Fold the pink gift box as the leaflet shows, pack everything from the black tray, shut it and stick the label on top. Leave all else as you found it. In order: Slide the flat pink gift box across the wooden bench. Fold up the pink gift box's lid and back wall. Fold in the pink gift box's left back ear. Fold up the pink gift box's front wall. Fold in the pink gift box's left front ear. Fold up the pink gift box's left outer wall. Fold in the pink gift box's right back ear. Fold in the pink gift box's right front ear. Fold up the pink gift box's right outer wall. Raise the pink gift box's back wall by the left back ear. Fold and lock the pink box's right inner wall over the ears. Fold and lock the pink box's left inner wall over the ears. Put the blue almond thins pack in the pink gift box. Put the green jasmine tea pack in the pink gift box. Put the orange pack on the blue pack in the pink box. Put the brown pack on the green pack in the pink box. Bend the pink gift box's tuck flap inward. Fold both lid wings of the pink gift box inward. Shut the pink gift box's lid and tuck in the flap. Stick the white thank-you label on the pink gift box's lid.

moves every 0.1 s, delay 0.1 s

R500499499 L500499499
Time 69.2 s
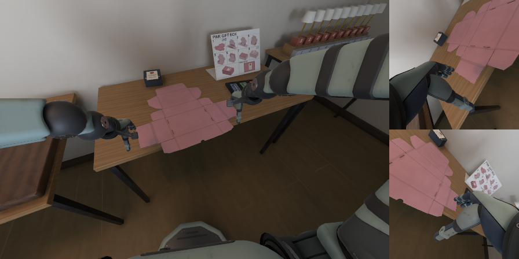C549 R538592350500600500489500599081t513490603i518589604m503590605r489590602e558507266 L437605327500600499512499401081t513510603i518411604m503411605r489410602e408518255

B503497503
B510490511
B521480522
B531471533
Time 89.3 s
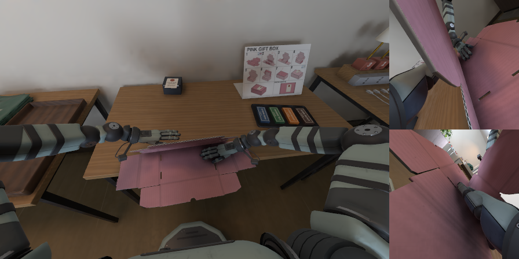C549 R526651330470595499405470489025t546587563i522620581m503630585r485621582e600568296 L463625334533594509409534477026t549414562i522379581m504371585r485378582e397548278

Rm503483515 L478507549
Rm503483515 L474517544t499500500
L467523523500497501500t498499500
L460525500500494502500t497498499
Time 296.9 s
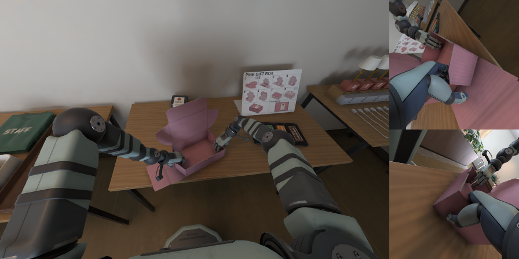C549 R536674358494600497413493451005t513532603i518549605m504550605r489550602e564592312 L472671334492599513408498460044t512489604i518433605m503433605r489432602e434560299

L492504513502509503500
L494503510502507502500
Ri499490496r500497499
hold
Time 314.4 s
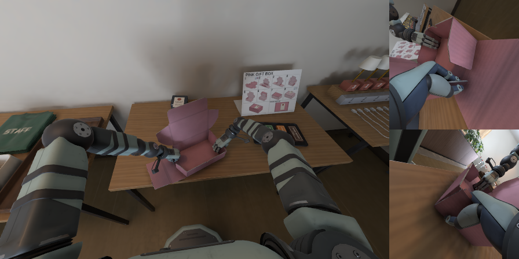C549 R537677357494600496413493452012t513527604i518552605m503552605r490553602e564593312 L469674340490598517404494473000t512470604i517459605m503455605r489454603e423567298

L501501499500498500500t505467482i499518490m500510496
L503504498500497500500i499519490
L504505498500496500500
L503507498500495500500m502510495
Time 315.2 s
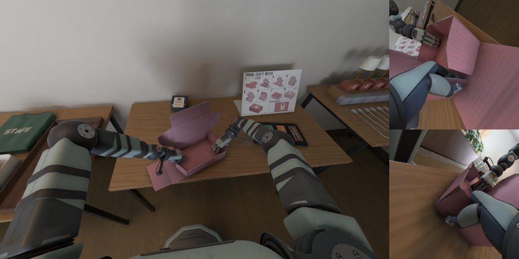C549 R536677358494600496413493452012t513527604i517552605m503552605r490553602e564593312 L472676341490598517406496465000t512468604i517459605m503457605r489456602e424570299

Ri501499500 L499506496
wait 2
R500499498
R500497498t500499501r500498500
R500497498t500498501m500496501r500495500
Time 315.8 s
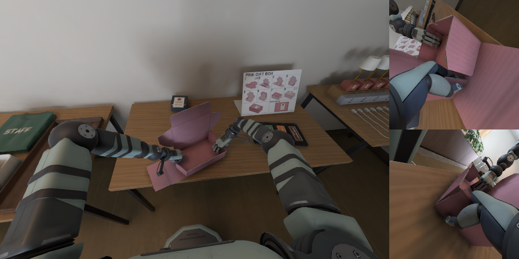C549 R536676357494600496413493452012t513527604i518552605m503552605r490553602e564593312 L473676341490598518406497465000t512468604i517459605m503457604r489456602e425570299

Rr500495500
R500498499m500495500r500499500
Rt500504499i500498500m500499499r500499499 Lt506468482i498520489m501508496r501503499
Rt501509498i500496499m500499498r500498499
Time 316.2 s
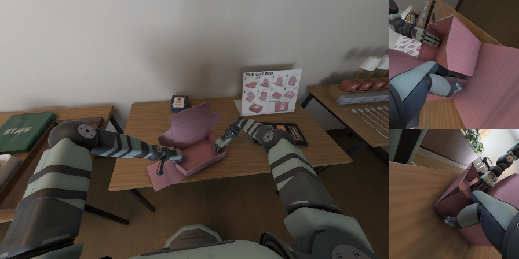C549 R537676357494600496413493452012t513526605i518551605m503549606r490550602e564592312 L473676341490598518406497465000t512468604i517459605m504457604r489456602e424570299

Rt501509497i500496498r500499499
Rt501508498i500496499m500497499
Rt500507498
hold
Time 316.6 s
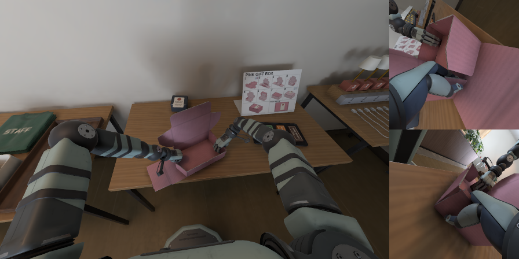C549 R537676357494600496413493452006t513529604i518548605m503548605r490549601e564592312 L472676341490598518406496465000t513468604i518459605m505457604r490456602e424570299

Rt500508498
Ri500497499
hold
hold
Rr500501500
hold
R499498497
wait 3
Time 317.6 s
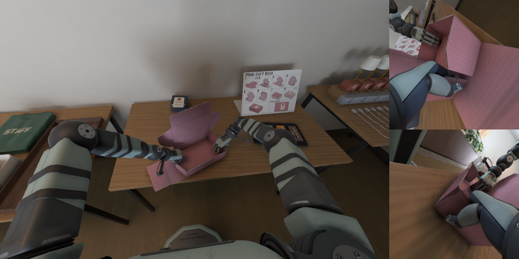C549 R536676357494600496413493452006t513529604i518547605m503548605r490550601e565591312 L472676341490598518406496465000t513468604i518459605m505457604r490456602e424570299

L498504496498499500500t503482493i499511495m499504498r500501500
R499499498 L498503495497498499500t500501500i500501500m500501500r500501500
Rm500498499 L498502495497498499500i500499500m500499500r500499500
L497500496497498499500
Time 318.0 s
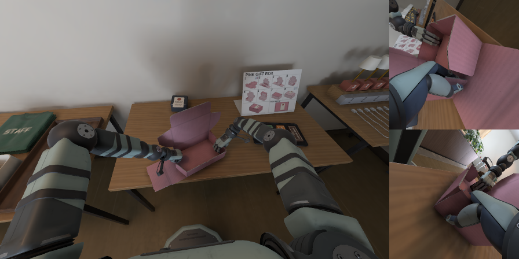C549 R536676357494600496413493452006t513529604i518547605m503548605r490550601e565591312 L472676340490598516407497463000t513470604i518458606m505457605r490456602e424569299

L497498497498498499500t500500499i500499500m500499500r500499500
L498497497498498498500i500495501m501499500r500499500
Ri499498499 L499496498t501503500i500492500m501495500r500495500
L499496498498498498500t501507500i500484499m500491500r500489500
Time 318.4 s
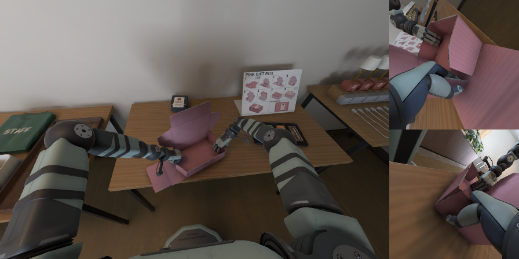C549 R536676357494600496413493452006t513529604i518547605m503548605r490550601e565591312 L472675339492599512408497461003t512471604i518457606m506455605r490454602e423569298

L499496498t500510500i500485498m499488500r500488499
L499496498498498499500t500511501i500486500m498487501r500489500
L499496498498498499500t500511501i500489501m498488501r500490500
L499496497498498498500t500509500i500491501m499490500r500491500
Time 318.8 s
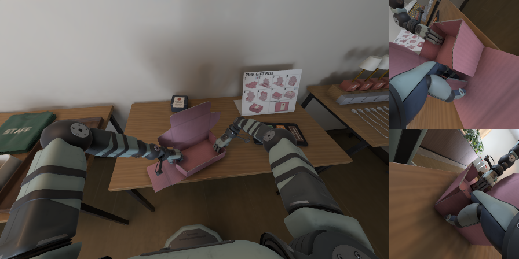C549 R537676357494600496413493452006t513529604i517548605m503548605r490550601e565591312 L471674339493599509409497459029t513482605i518440605m505441605r490440602e422568298

L502495491497494497500t500505500m499493500
L505495484496488496500
L507495480495485496500t500501500
L507496479495484496500r500499500
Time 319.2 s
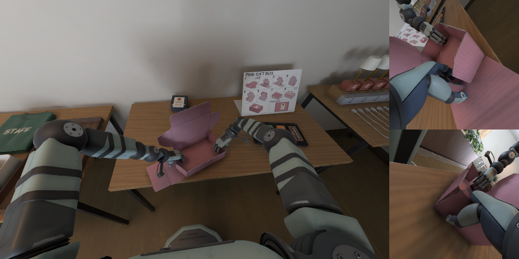C549 R536676357494600496413493452006t513529604i517548605m503548605r490550601e565591312 L473672334497600504415499448044t513489605i518433606m503432605r490433602e420567297

L508499480496486497500
L508503482498488499500
L509504483499489500500
L508504485500490500500
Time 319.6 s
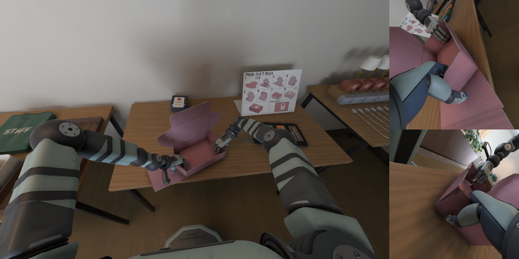C549 R537676357494600496413493452006t513529604i517548605m503548605r490550601e565591312 L477672326500600499426499432044t513489605i518433606m503432605r490432602e419566296

L506503490500494500500
hold
hold
Lt500498500i500502500m500502500r500502500
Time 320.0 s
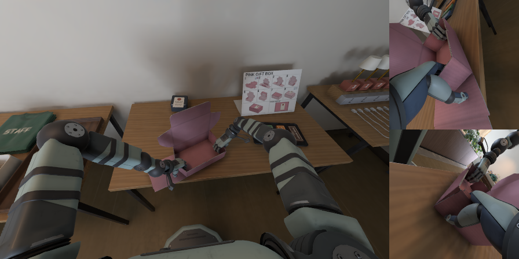C549 R536676357494600496413493452006t513529604i517548605m503548605r490550601e565591312 L479673323500600499432499427044t513489605i518433606m503432605r490432602e420568297

Lt500495500i500505500m500505500r500505500
Lt500495500i500505500m500505500
Lt500495500i500506500m500505500r500505500
Lt500495500i500506500m500505500r500505500
Lt500495500i500506500m500505500r500505500
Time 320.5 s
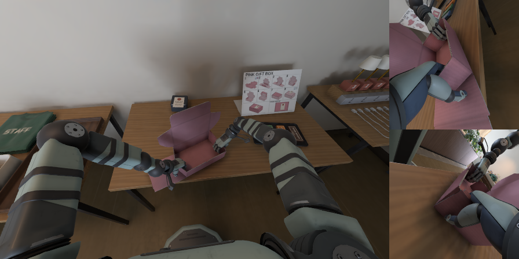C549 R536676357494600496413493452006t513529604i517548605m503548605r490550601e565591312 L479673323500600499431499427032t513484605i518439606m503438605r490438602e420568297

Ri500498500m500497499 Lt500495500i500506500m500505500r500505500
Lt500495500i500506500m500505500r500505500
Lt500495500i500506500m500505500r500505500
Lt500495500i500506500m500505500r500504500
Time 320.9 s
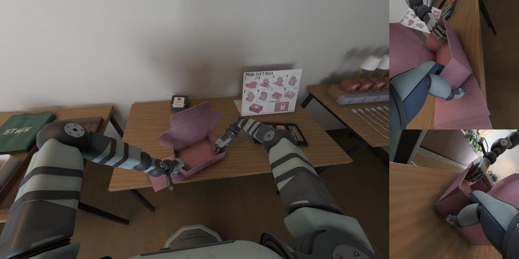C549 R536676357494600496413493452006t513529604i517548605m503548605r490550601e565591312 L478673323500600499431499427019t513478605i518447606m503445605r490444602e420568297

Lt500495500i500507500m500505500r500505500
Lt500494500i500507500m500506500r500505500
Lt500494500i500507500m500506500r500505500
Lt500494500i500505499m500506500r500505500
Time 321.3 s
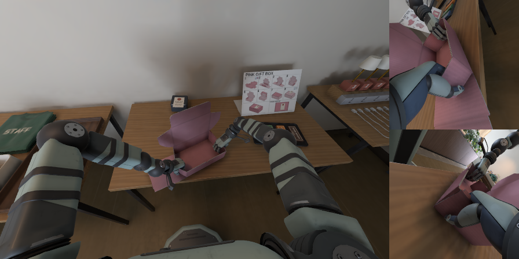C549 R536676357494600496413493452006t513529604i517548605m503548605r490550601e565591312 L479673323500600499431499427006t513471605i518454606m503451606r490450602e420568297

Lt500497500m500506500r500505500
L500502501500502500500t501486495i499509497m500503498r500507500
L501504503500505500500t503474487i498516493m500505496r500507500
L501506504500506500500t504466480i497521489m501506495
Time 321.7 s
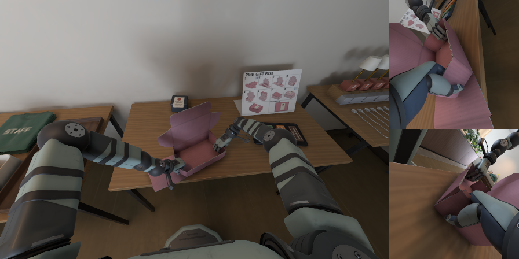C549 R536676357494600496413493452006t512529604i517548605m503548605r490550601e565591312 L479674324500600499430499428000t513468605i518456606m503458604r489457602e421568297

Rm501497498 L501507503500507500500i497522488r500503500
L501508503500507500500t504469482i497524487m500508496r501506497
L501507502500506501500r502508496
L500506501500504501500i497523488
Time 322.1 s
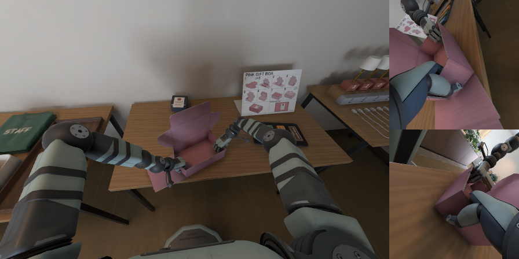C549 R537676357494600496413493452006t512529604i517548605m504548605r490550601e565591312 L480675327500600499424500435000t513467604i518457606m503458604r489459603e422570298

hold
hold
hold
R499502498
R499504498
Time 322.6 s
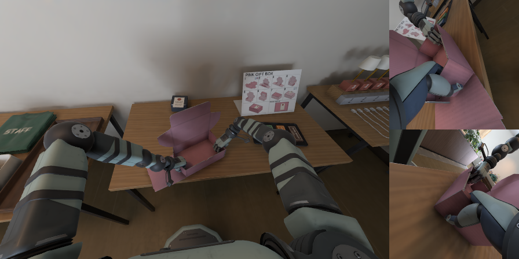C549 R536676357494600496413493452006t512529604i517548605m504548605r490550601e564592313 L480675327500600499422500437000t513467604i518458605m502459603r489460603e422570299

R499506498
R499508497
R499510497
R499512497
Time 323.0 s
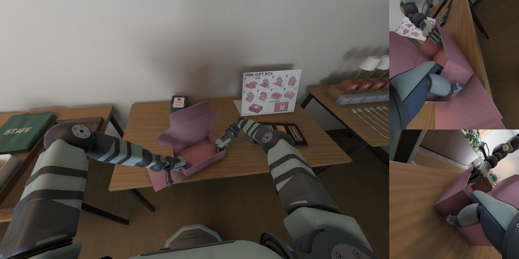C549 R536677358494600497413493452005t513529604i517548605m504547604r490550601e564593313 L480675328500600499422500437000t513467604i518458606m502459604r489460603e422570299

R499514496i500497499m500499501
R499516496
hold
Rm500499499
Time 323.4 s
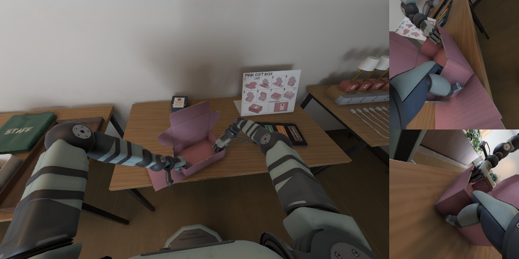C549 R536677359494600498413494452006t513529604i517547605m504547605r490550601e563595314 L480675329500600499422500437000t513467604i518458606m502459604r489460603e422570300

hold
hold
R500516495
R501517494
R501518494
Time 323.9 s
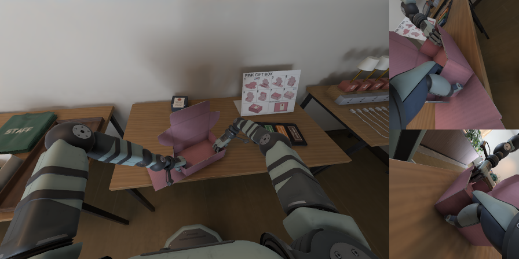C549 R536677359494600498413494452006t513529604i517547605m504547605r490550601e563595314 L480675329500600499422500437000t513467604i518458606m502459604r489460603e422570300

R501519494 Lt503468482i497521489
R501520493
R501521493
hold
hold
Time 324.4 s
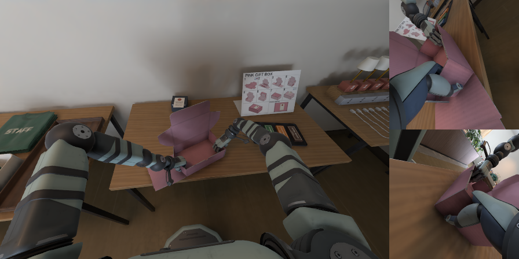C549 R537677360494600498413494452006t513529604i517547605m504547604r490550601e563595314 L480675329500600499422500437000t513467604i518457606m502459604r489460603e423571301

hold
R501502502500500500500
hold
L498506500
Rt500508497m500498499
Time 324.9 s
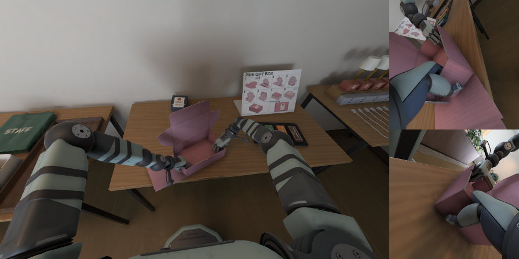C549 R536677359495600499413495452006t513529604i517547605m504548605r490550601e563593313 L480675328501600499422500437000t513467604i518458606m502459604r489460603e422570299

Ri500496499
hold
R500500500500500500500
hold
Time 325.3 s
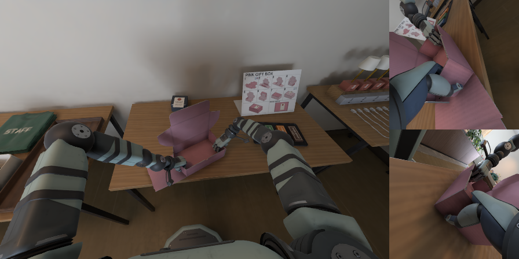C549 R536677359495600499413495452006t513529604i518547605m504548605r490550601e564593313 L480675328501600499422500437000t513467604i518457606m502459604r489460603e422570299

hold
Lr502507496
R500500499500500500500
hold
hold
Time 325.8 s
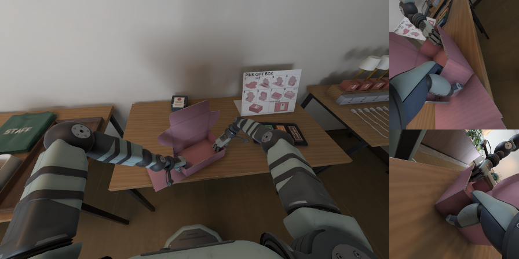C549 R536677359496600499413496451006t513529604i518547605m504548605r490550601e564592313 L480675328500600499422500437000t513467604i518458606m502459604r490460602e422570299

hold
Rt500506499i500497499
Rt500502500i500499500m500499500 Lt502468482i497522488m503508495
Rt500499500i500501500m500501500
Rr500501500 Lm502507496r501507495
Ri500501500m500501500r500502500 Lm501506497
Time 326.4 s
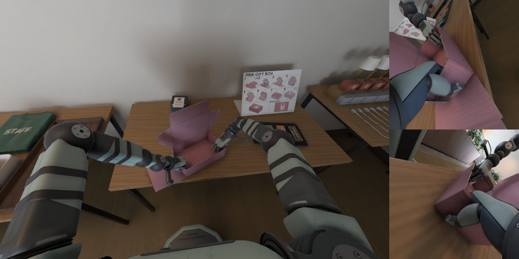C549 R536677359496600499413496451008t513528604i518549606m504549605r490550601e564592313 L480675328500600499422500437000t513467604i518458606m503459604r490460602e422570299

Rt500499500i500501500m500501500r500502500
R500500499t500497500i500503500m500503500r500503500 Li498521489m500505498r501506496
Rr500502500
Rt500499499i500502499m500502499r500500501
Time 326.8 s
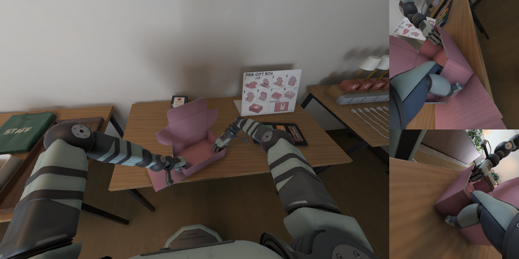C549 R536677359496600499413496451013t513526604i518552606m504552605r490553601e564592313 L480675328500600499422500437000t513467604i518457606m504458604r491460602e422570299

Rr500499500
R500500499499500501500t500501500
R500499496497500502500i500499500m500499500
R500498493
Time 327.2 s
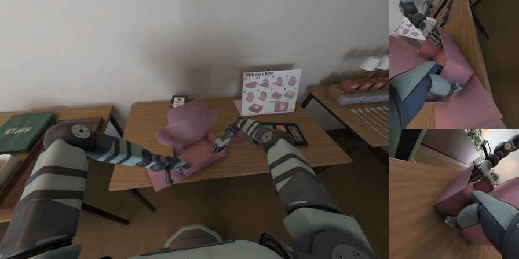C549 R536677359495600498413495451015t513526604i518553605m504553604r489553602e564592313 L480675328500600499422500437000t513467604i517457606m504458604r491460601e422570299

R500498494 Lt503469483m500506497r500505497
hold
hold
R499501498
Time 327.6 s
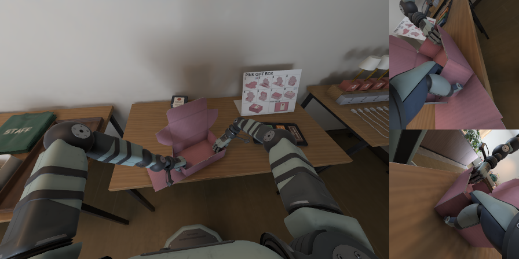C549 R536676357494600497413493452015t512525604i518553605m504553605r489553602e565591313 L480675327500600499422500437000t513467604i517458606m503458604r490460601e422570298

R500505498t501502499i500499500
R501509497 Lm501507496
R501512497t501503499
R502515496
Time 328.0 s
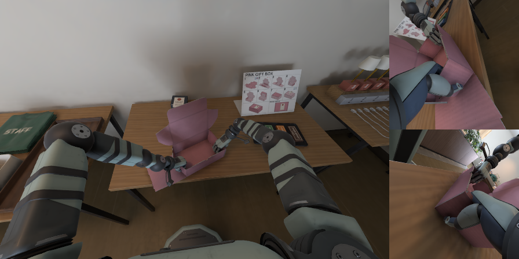C549 R536677357494600497413493451014t513525604i518552605m504553605r489553601e564593313 L480675328500600499422500437000t513467604i517457606m504458604r490460601e422570299

Ri499499500 Lm499505497
R502514496
Rt501504500
Lm500507496
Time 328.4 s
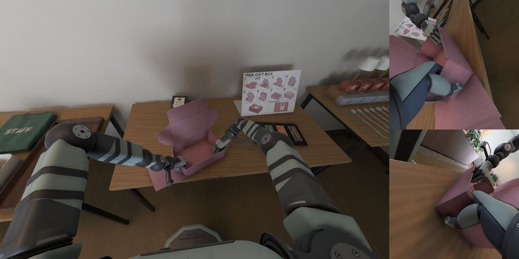C549 R536678358494600498413494451015t513525604i517552606m504553605r489552601e564594313 L480675328501600499422500437000t513467604i517457606m503458604r490460601e423570300

hold
Ri501498500
Rt500501500i501499500m500499501r500499501 Lm502508495r501504498
R502513496t499500500m500496501r500497501
R502512496r500496500
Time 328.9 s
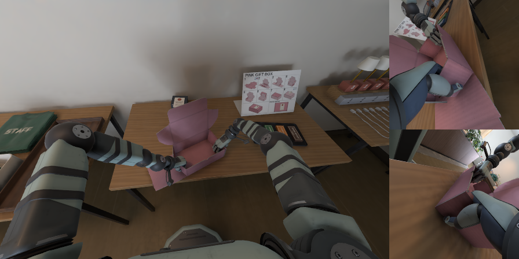C549 R536678359494600498413494451015t513525605i518552606m504552605r489552602e564594314 L480675329501600499422500437000t513467604i517457606m502459604r490460601e423570300

Rt500503499i500497499m500500499r500496500
R502511497t501516495i499490497m500496497r500497499
Rt503528489i499484494m500493496r501495498
R502510497t504534483i499481491m500490496r501494498
Rm500491496
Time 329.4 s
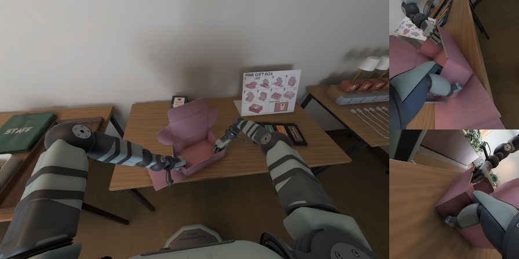C549 R536678358494600498413493451010t513526604i518549605m504550605r490550602e564594313 L480675328500600499422500437000t513467604i517457606m502459604r490460601e423570300

R502509497t504533483i500482491
R501508497i501483492r500495498
hold
R501507497
